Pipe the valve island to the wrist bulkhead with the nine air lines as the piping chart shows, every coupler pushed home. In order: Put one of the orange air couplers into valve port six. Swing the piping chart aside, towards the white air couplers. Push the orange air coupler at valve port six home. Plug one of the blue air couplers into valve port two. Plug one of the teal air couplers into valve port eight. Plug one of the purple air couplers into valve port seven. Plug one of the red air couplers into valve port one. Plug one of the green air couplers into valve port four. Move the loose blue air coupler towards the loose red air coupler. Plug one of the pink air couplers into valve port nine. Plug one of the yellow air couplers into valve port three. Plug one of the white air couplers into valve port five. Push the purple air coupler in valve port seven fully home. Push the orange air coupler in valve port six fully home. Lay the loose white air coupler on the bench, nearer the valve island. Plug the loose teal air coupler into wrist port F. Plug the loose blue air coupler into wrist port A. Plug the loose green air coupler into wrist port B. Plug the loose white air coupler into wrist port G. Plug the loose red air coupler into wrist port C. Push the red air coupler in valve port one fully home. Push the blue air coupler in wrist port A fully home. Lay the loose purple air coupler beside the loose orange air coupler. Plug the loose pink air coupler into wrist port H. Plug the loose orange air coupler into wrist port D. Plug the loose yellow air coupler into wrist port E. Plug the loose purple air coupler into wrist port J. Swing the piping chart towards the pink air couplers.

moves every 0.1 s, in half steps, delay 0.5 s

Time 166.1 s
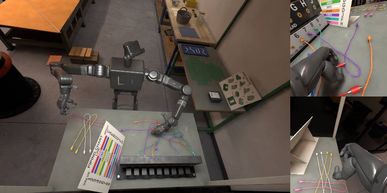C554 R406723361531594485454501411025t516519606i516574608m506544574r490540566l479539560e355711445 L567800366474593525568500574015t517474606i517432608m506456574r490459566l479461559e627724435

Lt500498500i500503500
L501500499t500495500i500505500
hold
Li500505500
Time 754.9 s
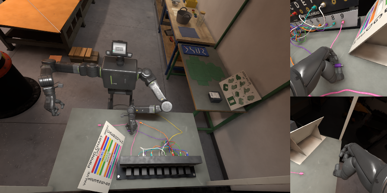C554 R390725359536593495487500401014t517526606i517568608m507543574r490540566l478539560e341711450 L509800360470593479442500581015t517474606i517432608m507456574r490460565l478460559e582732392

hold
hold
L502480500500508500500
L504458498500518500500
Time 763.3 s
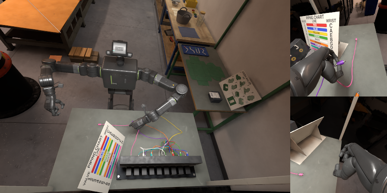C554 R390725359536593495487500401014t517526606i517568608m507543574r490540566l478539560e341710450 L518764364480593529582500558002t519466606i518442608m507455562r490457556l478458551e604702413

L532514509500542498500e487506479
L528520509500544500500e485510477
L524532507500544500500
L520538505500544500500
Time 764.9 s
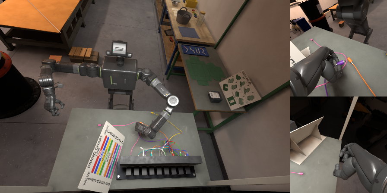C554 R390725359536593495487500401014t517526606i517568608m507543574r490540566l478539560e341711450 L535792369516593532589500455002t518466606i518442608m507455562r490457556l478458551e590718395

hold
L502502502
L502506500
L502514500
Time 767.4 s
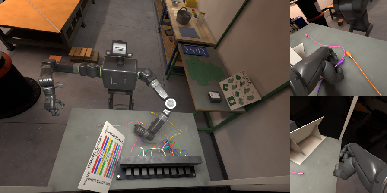C554 R390725359536593495487500401014t517526606i517568608m507543574r490540566l478539560e341711450 L535803369517594531589500454014t517474607i517432608m506457574r490460566l479461557e587724394

L500470498e502480498
L498458494
L491444482
L485438471
L483442467
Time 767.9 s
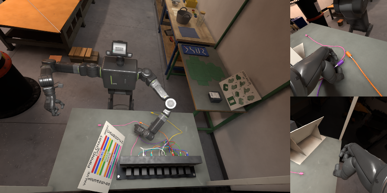C554 R390725359536593495487500401014t517526606i517568608m507543574r490540566l478539560e341711450 L535802369517594531589500454015t517474607i517432608m507457574r490460566l478461559e587724394

L487456471
L493476484
hold
hold
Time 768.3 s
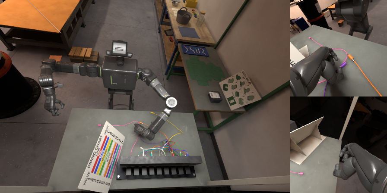C554 R390725359536593495487500401014t517526606i517568608m507543574r490540566l478539560e341711450 L534794367517594531589500454015t517474607i517432608m507456574r490460566l478461559e588720394

hold
hold
hold
hold
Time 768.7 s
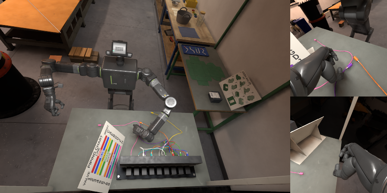C554 R390725359536593495487500401014t517526606i517568608m507543574r490540566l478539560e341711450 L531786362517594531589500454015t517474607i517432608m507456574r490460566l478461559e585717391

hold
L501476518e514480509
L501456532
L501458530
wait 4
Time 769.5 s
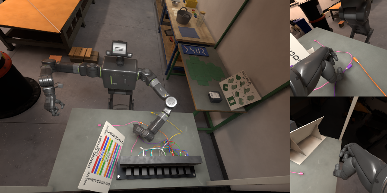C554 R390725359536593495487500401014t517526606i517568608m507543574r490540566l478539560e341711450 L531784364517594531589500454015t517474607i517432608m507456574r490460566l478461559e585716392

hold
B500496500
B500485500
B501471501
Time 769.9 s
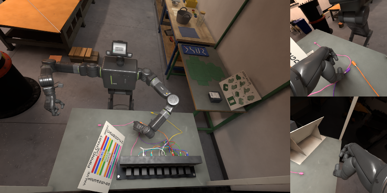C554 R390724359536593495487500401014t517526606i517568608m507543574r490540566l478539560e341711450 L531780367517594531589500454015t517474607i517432608m507456574r490460566l478461559e588713394

B501460501
B501456501
L494496500500500498500 B501459500
B501471500
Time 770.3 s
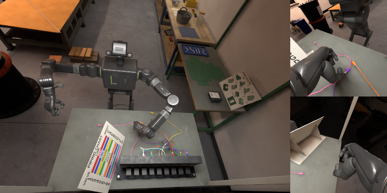C554 R389724359535593495487500401014t517526606i517568608m507543574r490540566l478539560e340711450 L531781366516594531589500454015t517474607i517432608m507456574r490460566l478461559e588713394

B501486500
hold
hold
L502500500
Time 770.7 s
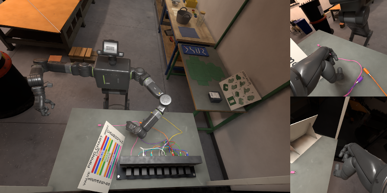C554 R372725358536593495487500401014t517526606i517568608m507543574r490540566l478539560e326711449 L513780365517593531589500454015t517474607i517432608m507456574r490460566l478461559e573713393

hold
hold
hold
hold
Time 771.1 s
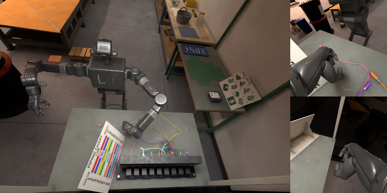C554 R368724357536593495487500401014t517526606i517568608m507543574r490540566l478539560e318711447 L509780365517593531589499454015t517474607i517432608m507456574r490460566l478461559e566713393

hold
hold
hold
L500468500
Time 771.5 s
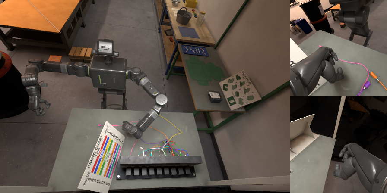C554 R367725357536593495487500401014t517526606i517568608m507543574r490540566l478539560e318711448 L508780365517593531589499454015t517474607i517432608m507456574r490460566l478461559e566713392

L500434500
L502402500e510458508
L502388502e508446508
L502378502
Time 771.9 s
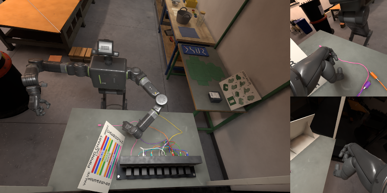C554 R367724357536593495487500401014t517526606i517568608m507543574r490540566l478539560e318711448 L509780365517593531589499454015t517474607i517432608m507456574r490460566l478461559e566713392

L502374502
L502376502e500452508
L498378502502496500500e496446508
L486390501502484500500
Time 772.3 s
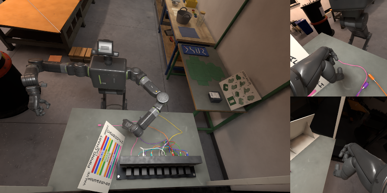C554 R367725357536593495487500401014t517526606i517568608m507543574r490540566l478539560e318711448 L509767365517594531589499454015t517474607i517432608m507456574r490460566l478461559e567708393

L474410503500470500500
L466432502500460500500
L462454502500458500500
L462474502502458500500e511482519
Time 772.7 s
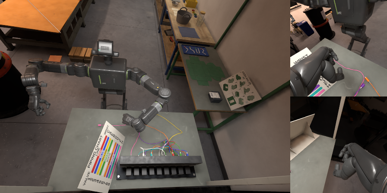C554 R367724357536593495487500401014t517526606i517568608m507543574r490540566l478539560e318711447 L509743365517594531589499454015t517474607i517432608m507456574r490460566l478461559e568698395

L462482502500458502500
L462490504500456502500
L462492504500456502500
L462496504500456500500
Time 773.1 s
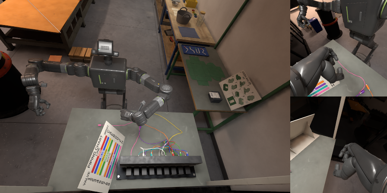C554 R367725357536593495487500401014t517526606i517568608m507543574r490540566l478539560e318711448 L503726365510594534596499473015t517474607i517432608m507456574r490460566l478461559e568690398

L462498502500456500500e511486521
L462498504500458502500e509480522
L462498504500458502500
L462498504498458502500
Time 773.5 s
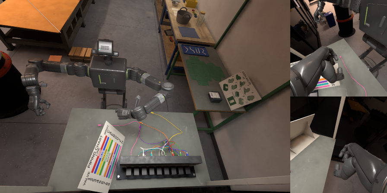C554 R367725357536593495487500401014t517526606i517568608m507543574r490540566l478539560e318711448 L494723366500593536600499502015t517474607i517432608m507456574r490460566l478461559e570687401

L464500504498456500500
L462500504500456500500
L462498504500458500500
L462498504500458502500e485452515
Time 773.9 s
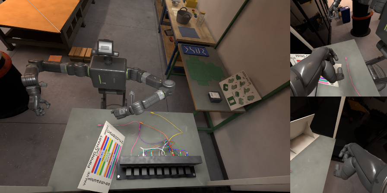C554 R367725357536593495487500401014t517526606i517568608m507543574r490540566l478539560e318711448 L486723366490593535595499530015t517474607i517432608m507456574r490460566l478461559e572685405

L462498504500456502500
L462498504500456500500
L462498504498456500500
L462498504498458500500
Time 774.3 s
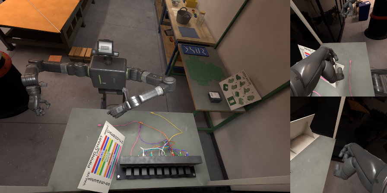C554 R367724357536593495487500401014t517526606i517568608m507543574r490540566l478539560e318711448 L478723367480593530582499557015t517474607i517432608m507456574r490460566l478461559e573680408

L462500504500458500500
L462502504500456500500e434430509
L462504504500456502500e438450497
L460506504500456502500e443470483
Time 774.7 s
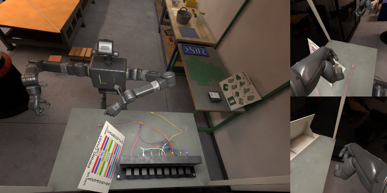C554 R367724357536593495487500401014t517526606i517568608m507543574r490540566l478539560e318711448 L469723367472593523563499578015t517474607i517432608m507456574r490460566l478461559e569670411

L460512504500456502500e433470479
L460520504500456502500
L460530504500456502500
L464554504500458500500
